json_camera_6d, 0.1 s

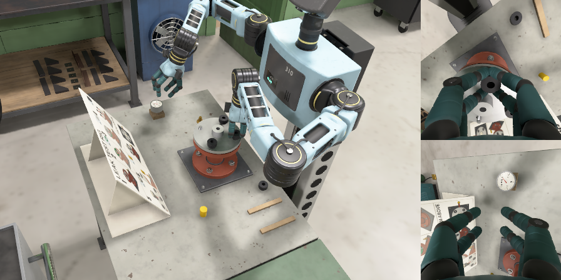R -175 -183 1438, -42 72 56, 79 -2 62, 31, tips 18 -23 131, 19 23 131, -19 24 131, -19 -24 131. L 86 -22 1290, -7 70 71, -10 70 -71, 0, tips 20 3 129, 19 -9 130, -19 -11 130, -19 9 131. Base. Camera 1073, 6 -70 -71
{"right": {"position": [-0.175, -0.183, 1.438], "rotation": [-0.456, -0.695, 0.556, 0.787, -0.022, 0.617], "gripper": 0.031, "thumb": [0.018, -0.023, 0.131], "index": [0.019, 0.023, 0.131], "middle": [-0.019, 0.024, 0.131], "ring": [-0.019, -0.024, 0.131]}, "left": {"position": [0.086, -0.022, 1.290], "rotation": [0.992, 0.120, -0.025, -0.103, 0.699, -0.707], "gripper": 0.000, "thumb": [0.020, 0.003, 0.129], "index": [0.019, -0.009, 0.130], "middle": [-0.019, -0.011, 0.130], "ring": [-0.019, 0.009, 0.131]}, "base": [0.000, 0.000, 0.000]}

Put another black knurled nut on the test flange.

{"right": {"position": [-0.175, -0.183, 1.438], "rotation": [-0.456, -0.695, 0.556, 0.787, -0.022, 0.617], "gripper": 0.031, "thumb": [0.019, -0.023, 0.131], "index": [0.019, 0.023, 0.131], "middle": [-0.019, 0.024, 0.131], "ring": [-0.019, -0.024, 0.131]}, "left": {"position": [0.086, -0.022, 1.290], "rotation": [0.965, 0.225, -0.133, -0.252, 0.673, -0.695], "gripper": 0.000, "thumb": [0.019, -0.002, 0.126], "index": [0.019, 0.003, 0.124], "middle": [-0.019, 0.004, 0.124], "ring": [-0.019, -0.006, 0.124]}, "base": [0.000, 0.000, 0.000]}
